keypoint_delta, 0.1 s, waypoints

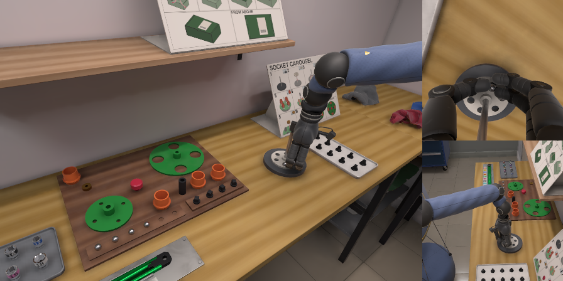R 324 549 703, 0 100 -1, -49 -1 -87, 4, tips 0 -15 159, 15 8 159, -15 14 160. Base. Camera 574, 3 55 83, 100 -6 0

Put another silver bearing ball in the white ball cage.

R500500500498499497503499504t500501500i500500500m500499500 B500500500
